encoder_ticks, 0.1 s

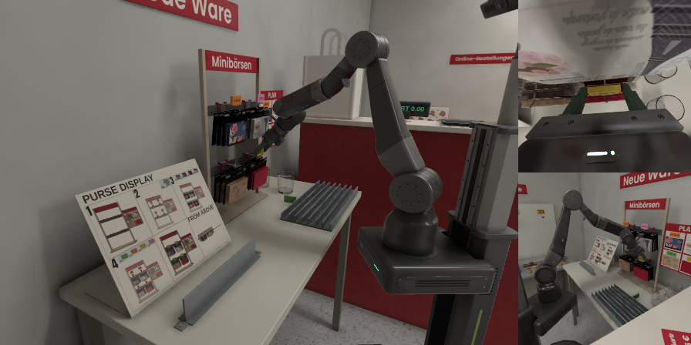R joints 44 33 80 21 28 -28, 503 -459 244, 58 -32 -75, -50 -87 -1, 66. Torso joints 523. Base. Camera 534 813 524, -2 -96 -29, -100 2 1
2546,2419,2961,2282,2367,1724,66,523,0,0,2048

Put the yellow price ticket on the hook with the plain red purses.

2546,2419,2962,2283,2366,1722,69,523,0,0,2048
